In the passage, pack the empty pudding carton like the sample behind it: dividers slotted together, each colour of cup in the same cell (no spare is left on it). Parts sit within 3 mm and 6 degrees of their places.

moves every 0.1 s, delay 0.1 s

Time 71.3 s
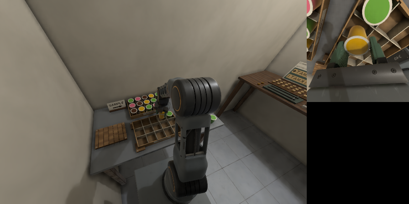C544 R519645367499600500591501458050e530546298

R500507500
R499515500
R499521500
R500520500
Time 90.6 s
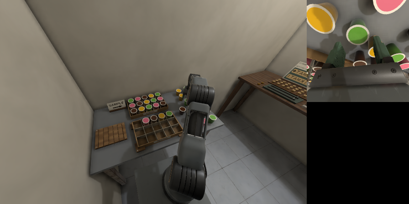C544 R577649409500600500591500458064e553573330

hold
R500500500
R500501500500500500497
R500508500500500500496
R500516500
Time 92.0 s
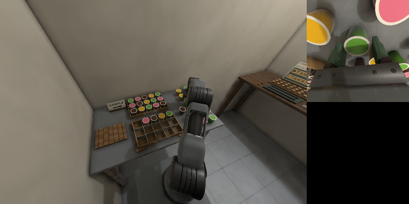C544 R578656409500600500591500458057e555577333

R500500500
R500500500500500500497
hold
R500500500500500500497
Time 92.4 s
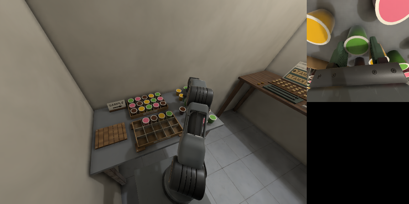C544 R578656409500600500591500458050e555577333

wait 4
R500488500
R499475500
R497459498
R492453495
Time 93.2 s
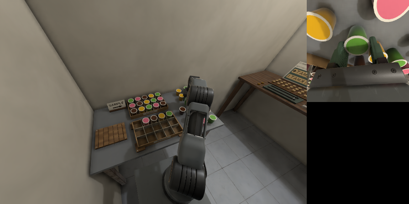C544 R578650409500600500591500458050e554573331

R478458487
R463472479
R453486473
R450496472
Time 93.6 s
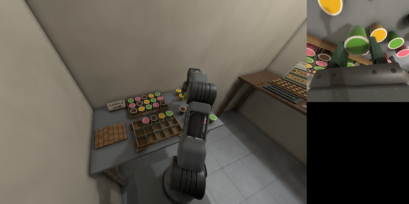C544 R567635403500600500591500458050e547561321

R450501471
R450502471
R449501470
R449501471
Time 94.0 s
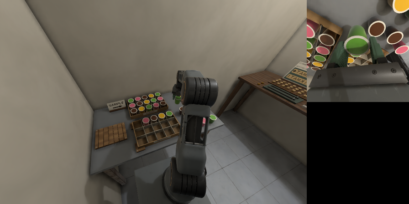C544 R549635392500600500591500458050e540554313

R449501471
R450501472
R450501471
R451501472
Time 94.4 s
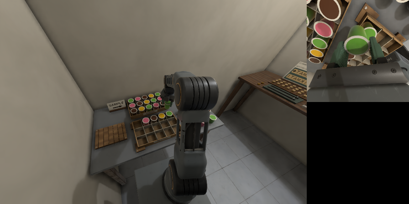C544 R527635380500600500591500458050e533548304

R450501472
R449501472
R449501472
R449501471
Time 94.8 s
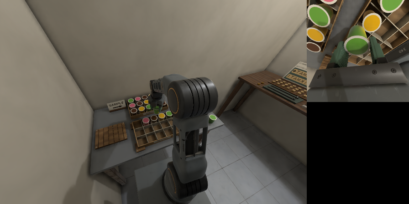C544 R507636369500600500591500458050e527545296

R449500472
R451502473
R456509476
R463517480
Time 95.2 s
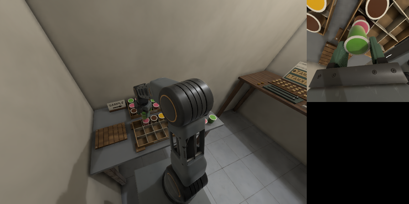C544 R483637355500600500591500458050e521544292

R478521488
R491521496
R498513500
hold
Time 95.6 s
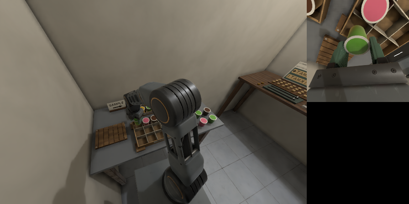C544 R475644351500600500591500458050e517546294

R500500500
hold
R500501500
R500508500
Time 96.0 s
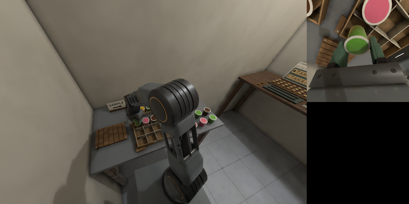C544 R475645351500600500591500458050e516546294

R500515500
R500520500
R500519500
R500515500
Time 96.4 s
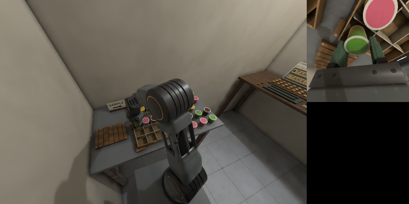C544 R475653351500600500591500458050e514548298

R500510500500500501510
hold
hold
hold
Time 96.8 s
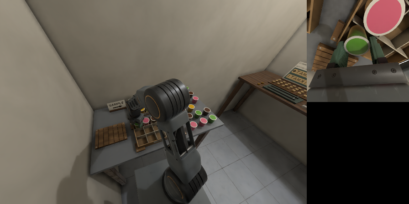C544 R475655351499600499591501458056e513549299

hold
hold
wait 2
R500488500500500500504
R503477500
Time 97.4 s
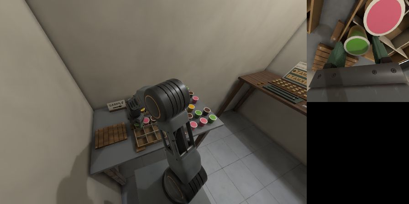C544 R475654351499600499591500458060e514549298

R518474500
R535479501
R548489502
R554497502500500499500
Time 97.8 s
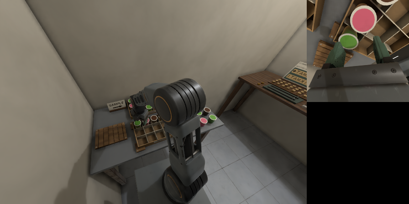C544 R487645351499600500591501458064e522544292

R557502502
R558502502
R557502502
R558502502
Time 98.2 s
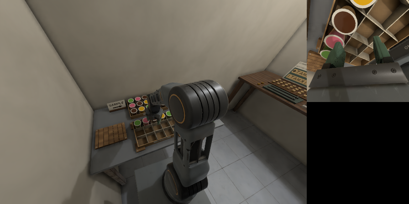C544 R511646352499600500591501458064e530542288

R558503503
R558503503
R558502503
R558502503
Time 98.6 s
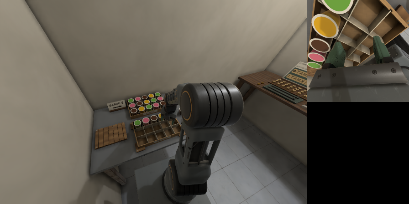C544 R532647353499600500591501458064e534542288

R557502503
R557502503
R558502503
R557502503
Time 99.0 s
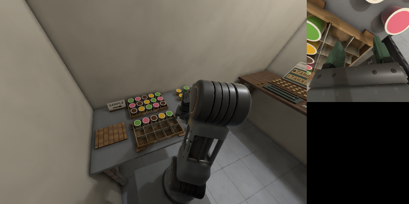C544 R559647354499600500591501458064e541543291

R558502503
R558502503
R555502503
R550502503
